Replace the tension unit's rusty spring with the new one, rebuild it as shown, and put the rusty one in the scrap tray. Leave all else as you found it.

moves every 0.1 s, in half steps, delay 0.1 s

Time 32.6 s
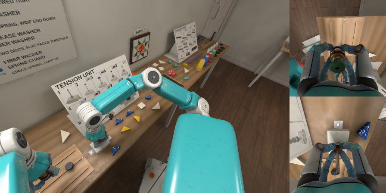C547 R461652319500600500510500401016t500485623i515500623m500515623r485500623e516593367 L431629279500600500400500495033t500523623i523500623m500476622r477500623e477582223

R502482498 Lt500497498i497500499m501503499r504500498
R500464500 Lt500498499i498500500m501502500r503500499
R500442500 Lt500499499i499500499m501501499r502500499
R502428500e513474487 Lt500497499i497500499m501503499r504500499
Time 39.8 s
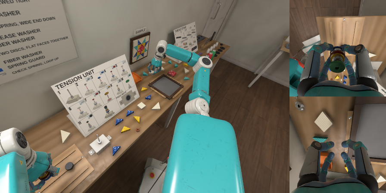C547 R534648465486598512505513401029t500479623i522500623m500521623r478500623e608609431 L431629279500600500400500495033t500523623i523500623m500476623r477500623e477582223

R522500595518502520500 Li498499499m502502499r503499499
R505502587518500520500 Li499499499m501502499r502499499
R487510585516500518500 Lt500498499i497499499m501503499r502499499
R472512572513500513500 Lt500497499i496499499m501505499r504499499
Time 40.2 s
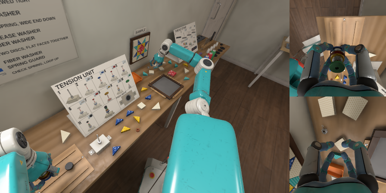C547 R535650486472593524502526403029t500479623i522500623m500521623r478500623e608611431 L431629279500600500400500495034t500523623i524500623m500476623r476500623e477582223

R469512546510500510500 Lt500496499i494499498m502507498r507499498
R476506523507500508500 Lt500495498i493499497m502508497r508499497
R490500508 Li493499498m502507497r507499497
Lt500496498i496499499m502505498r505499498
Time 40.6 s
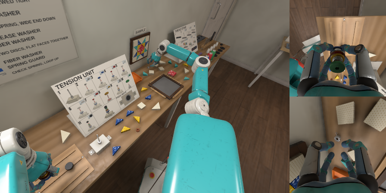C547 R530652493468590529500530405029t500479623i522500623m500521623r478500623e604609432 L431629279500600500400500495032t500523623i523500622m500477622r477500623e477582223

Lt500497499i496499499m501504499r505499498
Li495499498m502505498r505499498
Rt500502501i500500501m500500501r500500501 Lt500496499i494499498m502506498r505499498
Rt500513500i497500502m500497502r503500502 Li494499498m502506498r505499498
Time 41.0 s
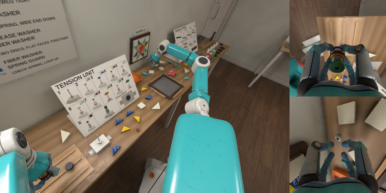C547 R530651493468590529500530405029t500479623i522500623m500521623r478500623e604609432 L431629279500600500400500495033t500523623i523500623m500476622r477500623e477582223

R502498500t500530496i497500506m500498506r503500506 Li495499498m502506498r506499498
Rt500539489i500500507m500497506r504500506 Li495499498m502506498r506499498
Rt500534486i497500505m500497505r503500505 Li495499498m502506498r506499498
Li495499498m502506498r506499498
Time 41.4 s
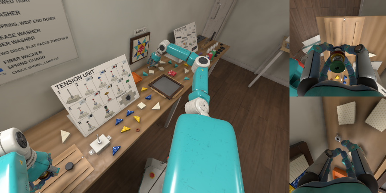C547 R530652493468590529500530405000t500515616i522500630m500521630r480500630e604609432 L431629279500600500400500495033t500523623i523500623m500476622r477500623e477582223

Rr501500501 Li495499498m502506498r506499498
Rt500503498i496500499m500495499r502500500 Li495499498m502506498r505499498
Rt500499500i493500493m500491493r506500493 Li495499498m502506498r505499498
Rt500490506i496500480m500491479r505500480 Li495499498m502506498r505499498
Rt500485508i501500466m500495465r501500466 Li495499498m502506498r506499498
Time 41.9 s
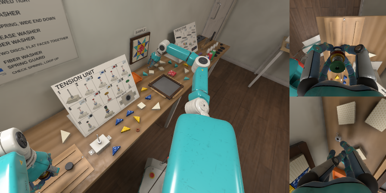C547 R530652493468590529500530405000t500517615i513500627m500521629r486500628e604609432 L431629279500600500400500495033t500523623i523500622m500476622r477500623e477582223

Rt500483508i508500467m500498467r492500467 Li495499498m502506498r506499498
Rt500483508i508500481m500497474r492500481 Li495499498m502506498r506499498
Rt500493502i505500493m500501486 Li495499499m502506498r505499498
Rt500497500i503500498m500503495r497500498 Lt500496498i495499499m502506498r505499498
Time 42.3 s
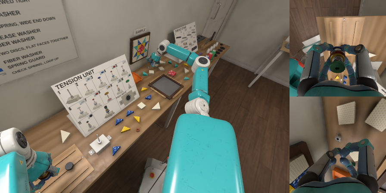C547 R530652493468590529500530405003t500501623i517500594m500517595r483500594e604609432 L431629279500600500400500495033t500523623i523500622m500476622r477500623e477582223

Ri502500497m500502497r498500497 Li495499499m502506498r505499498
R500502502 Li495499498m502505498r505499498
R496512509t500500501m500500499 Li495499498m502506498r505499499
R490522516 Lt500495498i493499497m502507497r507498498
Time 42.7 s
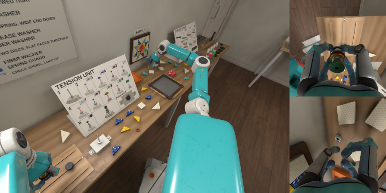C547 R530652493468590529500530405007t500499623i519500591m500520591r481500591e603609433 L431629279500600500400500495033t500523623i523500623m500476622r477500622e477582223

R487530520 Lt500494498i492499497m502509497r508498497
R488532518 Li492499497m502509497r509498497
R491526512 Li492499498m502509497r509498497
R494518507 Li493499498m502508497r508498497
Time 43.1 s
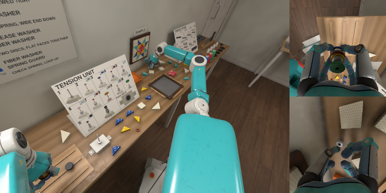C547 R527659497468590529500530405006t500500624i519500591m500519591r481500591e598609434 L431629279500600500400500495032t500522623i523500622m500477622r477500623e477582223

Li493499498m502507498r507498498
Lt500495498i494499498m502506498r506498498
Lt500496498i495499498m502505498r506498498
Li496499498m502505498r505498498
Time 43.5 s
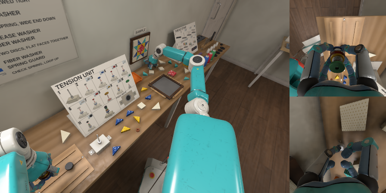C547 R526661498468590529500530405006t500500624i519500591m500519591r481500591e597609434 L431629279500600500400500495032t500522623i523500623m500476623r477500623e477582223

Lt500497499i496499499m502505499r505498499
Lt500496499i494499498m502507498r506498498
R502500500 Lt500494498i492499497m502509497r508498497
R502502500 Li492499497m502509496r508498497
R500504498 Lt500495498i495499498m502506497r507498497
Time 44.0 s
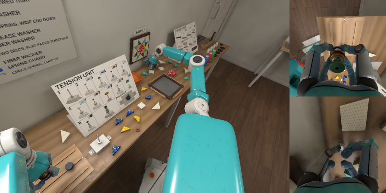C547 R526661498467590529500531405006t500500624i519500591m500519591r481500591e597609434 L431629279500600500400500495032t500522623i523500623m500477623r477500623e477582223

R502498498 Lt500497499i496499499m502505498r505498498
R502496500 Li496499499m502505498r505498498
Li496499499m502505499r505498499
Rt500500499 Li495499498m502505498r505498498
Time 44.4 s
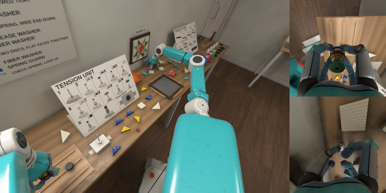C547 R526661498468590529500530405006t500500624i519500591m500519591r481500591e597609434 L431629279500600500400500495033t500523623i523500623m500477622r477500623e477582223

Li494499498m502505498r505498498
Li494499498m502506498r505498498
R502498498 Li495499498m502506498r504498498
R504500499t500500501 Li495499498m502506498r505498498
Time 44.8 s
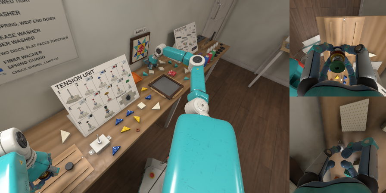C547 R526661498468590529500530405006t500500623i519500591m500519591r481500591e597609434 L431629279500600500400500495033t500523623i523500623m500477622r477500623e477582223

R509500498 Li495499498m502506498r505498498
R513498495 Lt500496498i494499498m502507498r506498498
R520496492 Lt500495498i494499498m502507498r506498498
R525498489 Li493499498m502507498r507498498
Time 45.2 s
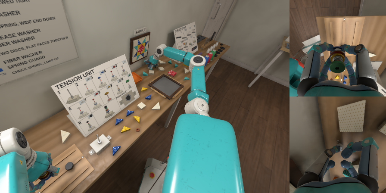C547 R528662497468590529500531405006t500500624i519500591m500519591r481500591e600609433 L431629279500600500400500495032t500523623i523500623m500477622r477500623e477582223

R529498488 Li492499497m502508497r508498497
R532496487 Li493499497m502508497r508498497
R532496487 Li493499497m502508497r507498497
R527498490 Li493499498m502508497r507498498
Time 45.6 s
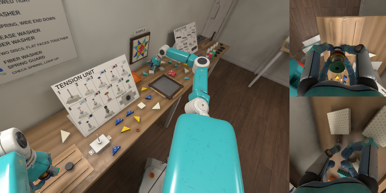C547 R534662495467590529500531405006t500500624i519500591m500519591r481500591e608611432 L431629279500600500400500495032t500522623i523500622m500477622r477500622e477582223

R520494492 Li493499498m502508497r507498498
R511480496 Lt500494498i493499498m502508497r507498498
R505468495498500498500 Lt500495498i493499497m502508497r507498497
R508462493493500492500 Li493499497m502507497r507498497
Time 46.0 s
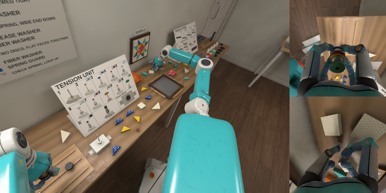C547 R537659493468590529500530405006t500500624i519500591m500519591r481500591e610611431 L431629279500600500400500495032t500522623i523500623m500477622r477500623e477582223

R510460490489500487500 Li494499498m502506498r506498498
R515452487484500482500 Li494499498m502507497r506498498
R518450484484500480500 Li493499498m502508497r507498498
R513458487487500485500 Li493499497m502508497r507498497
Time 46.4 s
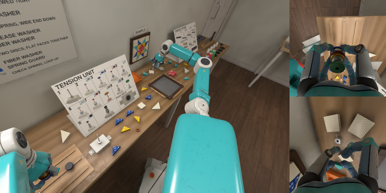C547 R541649490479596519503520402006t500500624i519500591m500519591r481500591e605609432 L431629279500600500400500495032t500522623i523500623m500477622r477500623e477582223

R510472492492500490500 Li493499497m502508497r507498497
R505486497495500495500 Li493499497m502508497r507498497
R502494498 Li493499498m502508497r507498498
Lt500494498i492499498m502509497r508498498
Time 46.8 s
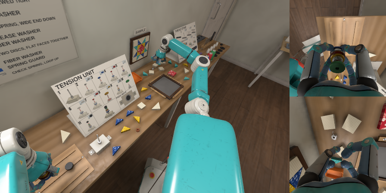C547 R542646489484598515504516401006t500500624i519500591m500519591r481500591e602608432 L431629279500600500400500495032t500522623i523500622m500477622r477500622e477582223

Li492499498m502509497r508498498
Rt500499500i500500501m500500501r500500501 Li492499497m502509497r508498497
Rt500486505i505500513m500505513r495500513 Li492499497m502509497r508498497
Rt500464508i522500529m500521529r478500529 Li492499497m502509497r508498497
Rt500441503i543500531m500543531r457500531 Li492499497m502509497r508498497
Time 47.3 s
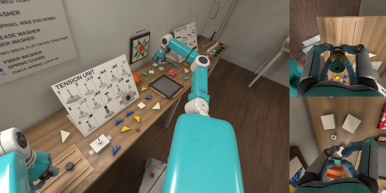C547 R542646489484598515504516401023t500487628i523500603m500524603r476500603e602608432 L431629279500600500400500495032t500522623i523500623m500477622r477500623e477582223

Rt500445497i546500521m500546521r454500521 Li492499497m502509497r508498497
Li492499497m502509497r508498497
Rt500482495 Li492499497m502509497r508498497
Rt500490496i508500498m500507498r493500498 Li492499497m502509497r508498497
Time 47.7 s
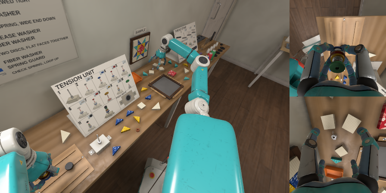C547 R542646489484598515504516401122t500433626i569500624m500569625r431500624e602608432 L431629279500600500400500495032t500522623i523500623m500477623r477500623e477582223

Ri504500499 Li492499497m502509497r508498497
Rt500503498i496500499m500497499r503500499 Lt500496498i495499498m502506497r506498497
R500498500498496498500t500512500i488500500m500489500r511500500 Lt500497499i497499499m502504498r504498498
R498498500495490495500t500513500m500489500r512500500 Li498499499m502503499r503498499
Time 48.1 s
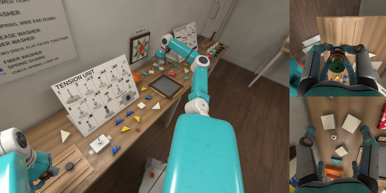C547 R542646489484598514505515401120t500433624i566500624m500567624r433500624e602608432 L431629279500600500400500495032t500523623i523500623m500477622r477500622e477582223

R496498499494486490500t500510500i489500500m500489500r511500500 Li495499498m502506498r504498499
R494498501494486490500t500507499i489500499m500490499r510500499 Lt500495498i493499497m502508497r507498498
R496498501494486490500i489500500m500490500r511500500 Li493499497m502508497r507498497
R496498501494486490500t500504500i489500500m500489500r511500500 Li494499498m502507498r506498498
